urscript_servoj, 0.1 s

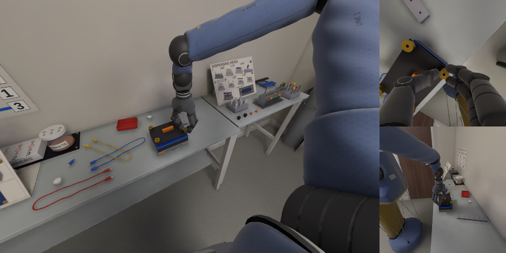R joints 128 40 -126 126 -66 17 -53, 625 -219 121, 0 0 -100, -74 -68 0, 13, tips 0 -19 177, 15 16 178, -15 18 178. Torso joints 617. Base. Camera 134 -39 591, 69 -29 -66, -39 -92 0
servoj([2.2364, 0.7026, -2.2017, 2.1911, -1.1583, 0.2986, -0.9211])
rq_move(234)
set_thumb([0.000, -0.019, 0.177])
set_index([0.015, 0.016, 0.178])
set_middle([-0.015, 0.018, 0.178])
set_torso([0.617])
set_base([0.000, 0.000, 0.0000])

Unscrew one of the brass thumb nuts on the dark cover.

servoj([2.2538, 0.6937, -2.2242, 2.1980, -1.1352, 0.3014, -1.3179])
rq_move(254)
set_thumb([0.000, -0.007, 0.172])
set_index([0.015, 0.010, 0.175])
set_middle([-0.015, 0.010, 0.175])
set_base([0.000, 0.000, -0.0002])
